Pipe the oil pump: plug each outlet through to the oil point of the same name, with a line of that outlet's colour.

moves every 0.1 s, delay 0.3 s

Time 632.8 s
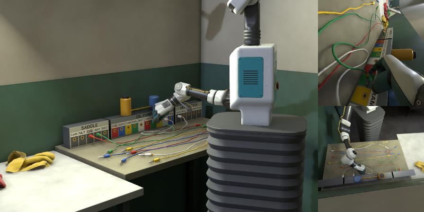C512 R494647847457578546427500431010t516531624i516567625m507545564r490542557l478541552e591605791

R502498499m500500502r500500502
Rm500500502r500500502
Rl501500502
Rm500500502r500500502
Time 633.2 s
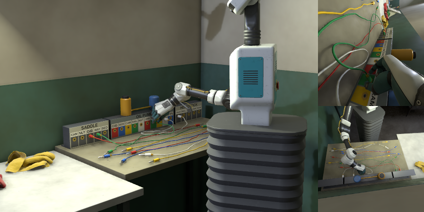C512 R494647847457578546427500431013t515527624i515566626m506545571r490542563l478540557e591605791

hold
R503493497501501500500r500499501l500499501
R507485494501504500500m500499501r500499501
R513479492500509500500
R519477491500514500500
R522479493501517501500
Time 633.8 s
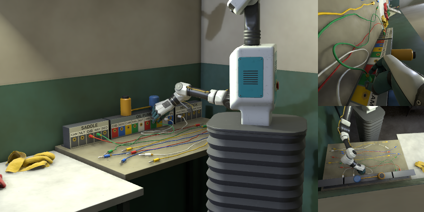C512 R495646846457577547426501432012t515528624i515566626m506544573r490541566l479539559e595605792

R521483496501518501500
R520488498500518501500
R520491500500518500500
R520494502500518500500
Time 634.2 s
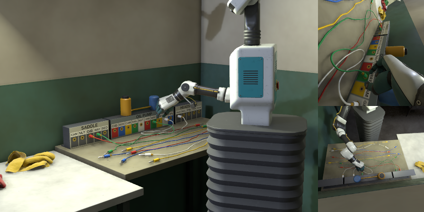C512 R503637844468577556414501449012t515528624i515566626m506543574r490540566l478539559e610600794

R520495503501519501500
R520497504501519500500
R520499505501519500500
R519499507501518500500
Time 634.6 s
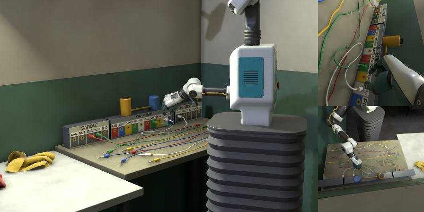C512 R511635845481576562404500470012t515528624i515566626m506543574r490540566l478539559e617596795

R519500507501518500500
R520501507501518500500
R520503508500519500500
R520503508500519500500
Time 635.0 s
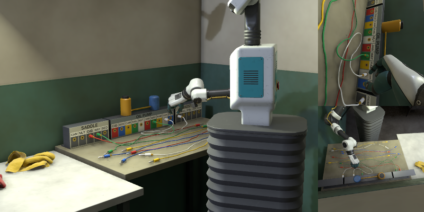C512 R520634848498575566400500497012t515528624i515566626m506543574r490540566l478539559e621595795

R519504508501518500500
R519504509501518499500
R519505509501518499500
R519505510501518499500
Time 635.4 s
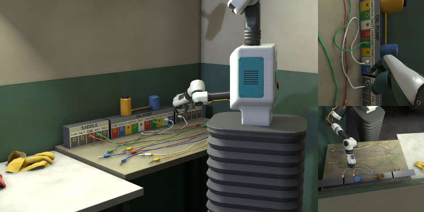C512 R531636852518575563404500528012t515528624i515566626m506543574r490540566l478539559e622598792

R519506510501518499500
R519506510501518499500
R519506510501518499500
R519507509501518499500
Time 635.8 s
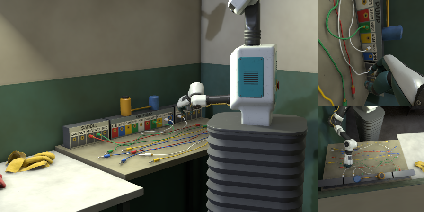C512 R539638856533574558413500549012t515528624i515566626m506543574r490540566l478539559e620603790

R519508509501519500500
R517507508501517500500
R513505506500513499500
R508503503500508499500
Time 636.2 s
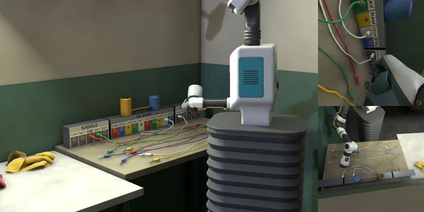C512 R549642860550574546432500573012t515528624i515566626m506543574r490540566l478539559e613609786

R503500500
hold
hold
hold
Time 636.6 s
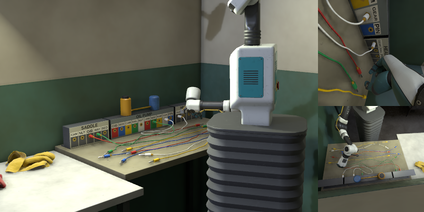C512 R554645862557573537445500584012t515528624i515566626m506543574r490540566l478539559e610611785

hold
hold
hold
R499498500
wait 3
R498502503500502500500
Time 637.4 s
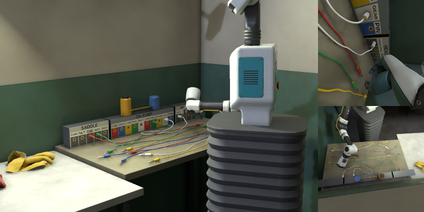C512 R554645863557573538445500583012t515528624i515566626m506543574r490540566l478539559e610611785

R495507507500503500500
R493516508500503500500
R494523508501502500500
R496522506
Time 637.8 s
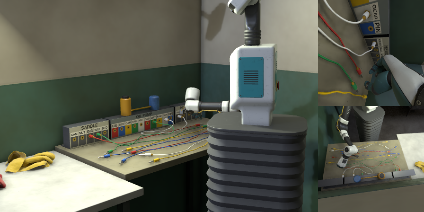C512 R553647864558573536447500585012t515528624i515566626m506543574r490540566l478539559e606613784

R499516502
R500510500500500500500
R501506499t500504501i500494500
R500503499
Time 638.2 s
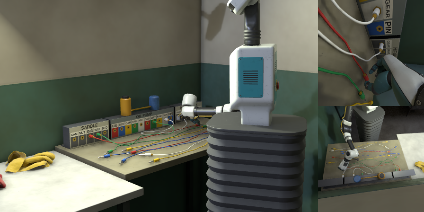C512 R551656867559573535449500586012t515528624i515566626m506543574r490540566l478539559e599616780

Rt500505500i500494500
Rt501507499i501491499
R501502498t501507499i501491499
Ri501490499
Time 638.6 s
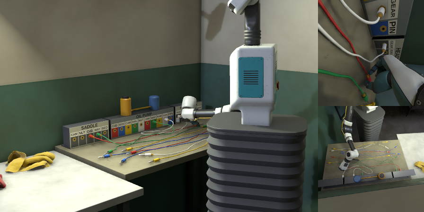C512 R551657867559573536449499586008t514530625i515564626m506543574r490540566l478539559e598617780

R502501498t500499500i501492499
Rt501503499i502490497r500500499
R502500498t501508497i502487495m500500497r500500497l501501498
Rt501513496i502486495
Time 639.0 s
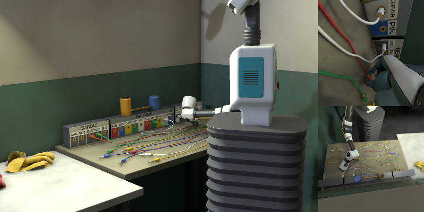C512 R550657867558573536448499586002t515535625i515561627m506543574r490540566l478539559e598617780

Rm500500497r500500497l501501497
Rt501513496m500500497r500500497
Rm500500497r500500497l500500498
R501499498m500500497r500500497l500500498
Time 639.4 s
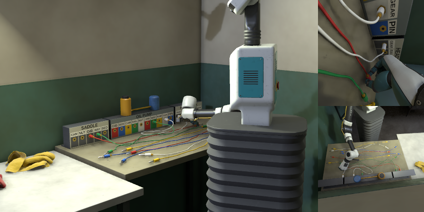C512 R551657867559573536449500586001t515534624i516558626m506543571r490540563l479540557e598617780

R502496496
R502491493500498500500m500500497r500500497l500501498
R500484487500494500500t501508498i502490497m500500497l500501498
R496479481500490500500t501505499i501493498m500500497r500501498l500501498
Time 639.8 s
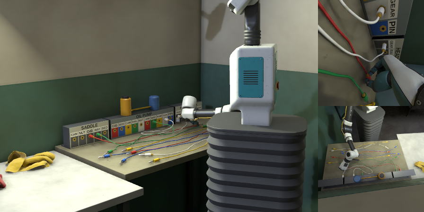C512 R551657867559573535449500586001t515535624i516558626m506544568r490540560l479540555e599617780

R487478473500486500500t501506498m500501499r500502499
R479478467500483500500t501507498r500502500
R473481464500481500500i501494498m500500501l500500501
R469484464500481500500t500508498i501493498
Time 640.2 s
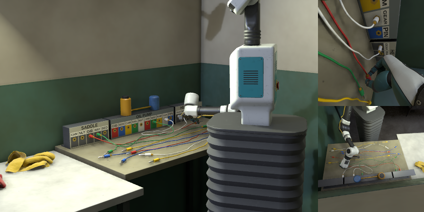C512 R548650860553573543437500578002t515534625i516558626m506544565r490541558l478541552e608615781

R465487463499481500500t500507498
R463488463499481500500i501493498
R462490464500481500500r500500501
R461491465500481500500
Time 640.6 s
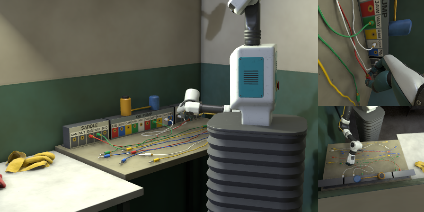C512 R535643845539573556418500557002t515534624i516559626m506544566r490542558l478541553e609619776

R461493465500481500500
R459494465500481501500
R459496466500481501500
R458496466500481500500t501507498
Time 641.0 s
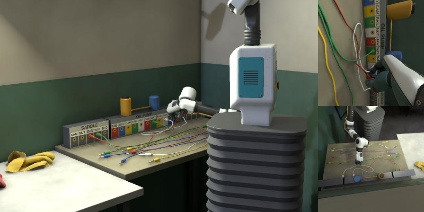C512 R518640830522573565405500532002t515534624i516559626m506544566r490542559l478541553e600626765

R458497468500481500500t501508498i501491498
R458498469499481500500t502509497i502490497m500500499r499500499l501500499
R458499470500481500500t502511497i502489497m500501498r499500498
R459500471500481500500t502512497i502488496l500501498
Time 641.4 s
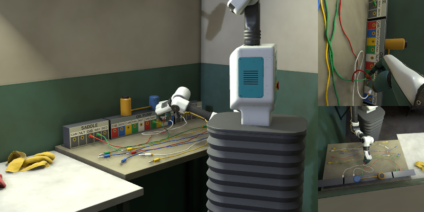C512 R499639817503573568400500505002t515534624i516559626m506544566r490542559l478541553e588631753

R459501472500481501500t502513496i502488496m500501498r500501498
R459502474500481501500r500501498
R459503476500480500500t502512496
R460505478499480500500m500500499
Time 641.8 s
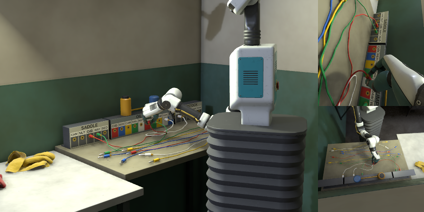C512 R480640804485573567403501477002t515535624i516558626m507545564r490542557l478542552e575631746

R462506482499481500500
R465507487500482500500
R471508493500484501500
R479508498500487501500
